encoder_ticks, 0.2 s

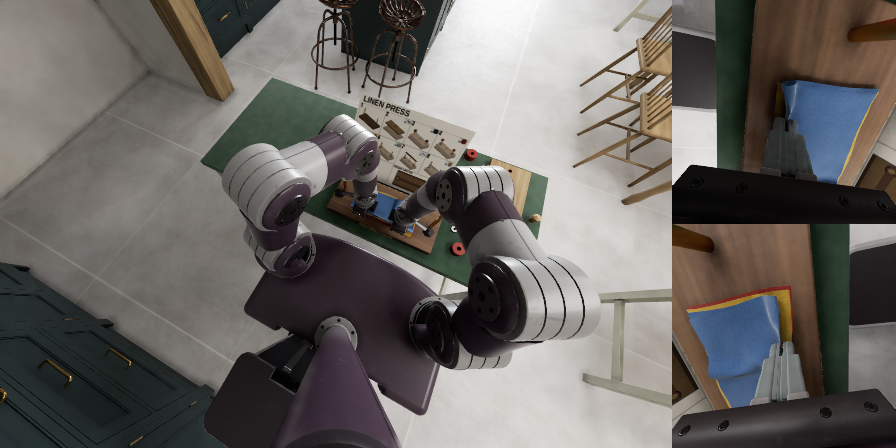R joints -28 19 74 74 -45 6 -19, 367 -45 60, 17 0 -99, -99 -1 -17, 2. L joints -19 11 84 71 -40 5 -31, 368 98 59, 18 0 -98, 98 1 18, 2. Torso joints 806. Base. Camera -8 26 855, 32 16 -93, 45 -89 0
1727,2263,2890,2887,1542,2121,1836,2,1836,2175,3007,2856,1591,2103,1693,2,806,0,0,2048

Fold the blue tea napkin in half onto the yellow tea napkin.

1728,2265,2887,2890,1542,2121,1835,23,1836,2174,3008,2857,1594,2104,1696,23,806,0,0,2048
